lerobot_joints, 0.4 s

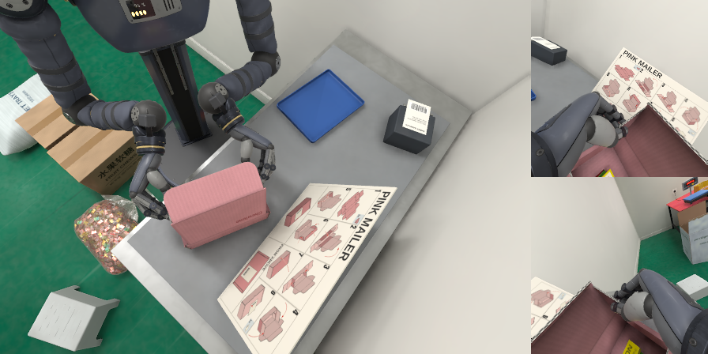R joints 4 12 -34 126 -45 -79 126, 523 -148 1024, 87 28 -41, 31 -95 1, 0, tips 17 40 125, 23 54 127, 4 53 125, -13 55 120, -28 49 109. L joints 14 12 -48 119 -43 -85 132, 535 68 1022, 83 -37 -41, -40 -92 0, 0, tips 16 -38 124, 20 -53 126, 4 -52 124, -12 -59 120, -28 -49 109. Torso joints 769. Camera 716 -46 1617, -28 21 -94, 44 90 7
{"right_j1.pos": 4.0, "right_j2.pos": 12.4, "right_j3.pos": -34.3, "right_j4.pos": 125.8, "right_j5.pos": -45.0, "right_j6.pos": -79.2, "right_j7.pos": 125.6, "right_grip.pos": 0, "right_thumb_x.pos": 16.8, "right_thumb_y.pos": 39.7, "right_thumb_z.pos": 125.0, "right_index_x.pos": 22.9, "right_index_y.pos": 53.9, "right_index_z.pos": 126.7, "right_middle_x.pos": 4.5, "right_middle_y.pos": 53.1, "right_middle_z.pos": 124.7, "right_ring_x.pos": -12.6, "right_ring_y.pos": 54.9, "right_ring_z.pos": 120.4, "right_little_x.pos": -27.8, "right_little_y.pos": 48.7, "right_little_z.pos": 109.5, "left_j1.pos": 14.4, "left_j2.pos": 11.5, "left_j3.pos": -47.5, "left_j4.pos": 118.9, "left_j5.pos": -43.4, "left_j6.pos": -84.5, "left_j7.pos": 131.7, "left_grip.pos": 0, "left_thumb_x.pos": 16.4, "left_thumb_y.pos": -38.3, "left_thumb_z.pos": 123.9, "left_index_x.pos": 20.5, "left_index_y.pos": -52.9, "left_index_z.pos": 125.8, "left_middle_x.pos": 4.4, "left_middle_y.pos": -51.9, "left_middle_z.pos": 123.7, "left_ring_x.pos": -12.1, "left_ring_y.pos": -59.0, "left_ring_z.pos": 120.5, "left_little_x.pos": -27.7, "left_little_y.pos": -49.3, "left_little_z.pos": 109.4, "t1.pos": 768.5}

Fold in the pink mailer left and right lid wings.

{"right_j1.pos": -2.0, "right_j2.pos": 14.4, "right_j3.pos": -35.8, "right_j4.pos": 125.0, "right_j5.pos": -48.0, "right_j6.pos": -74.9, "right_j7.pos": 130.8, "right_grip.pos": 0, "right_thumb_x.pos": 16.8, "right_thumb_y.pos": 57.7, "right_thumb_z.pos": 118.0, "right_index_x.pos": 19.7, "right_index_y.pos": 39.7, "right_index_z.pos": 120.7, "right_middle_x.pos": 3.9, "right_middle_y.pos": 50.9, "right_middle_z.pos": 123.1, "right_ring_x.pos": -12.6, "right_ring_y.pos": 54.7, "right_ring_z.pos": 120.3, "right_little_x.pos": -27.8, "right_little_y.pos": 48.7, "right_little_z.pos": 109.5, "left_j1.pos": 8.3, "left_j2.pos": 13.1, "left_j3.pos": -48.8, "left_j4.pos": 118.5, "left_j5.pos": -47.3, "left_j6.pos": -80.7, "left_j7.pos": 135.3, "left_grip.pos": 0, "left_thumb_x.pos": 15.9, "left_thumb_y.pos": -52.2, "left_thumb_z.pos": 118.6, "left_index_x.pos": 19.6, "left_index_y.pos": -40.5, "left_index_z.pos": 121.6, "left_middle_x.pos": 4.5, "left_middle_y.pos": -51.0, "left_middle_z.pos": 124.0, "left_ring_x.pos": -12.1, "left_ring_y.pos": -58.8, "left_ring_z.pos": 120.4, "left_little_x.pos": -27.7, "left_little_y.pos": -50.0, "left_little_z.pos": 109.4, "t1.pos": 767.8}
